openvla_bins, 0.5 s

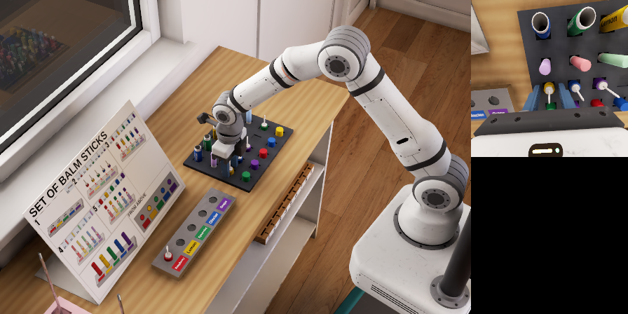R -16 30 1810, 1 70 72, 49 -63 60, 36. Camera 2148, 0 -70 -72

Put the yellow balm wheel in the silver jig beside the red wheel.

128 128 128 128 128 128 0
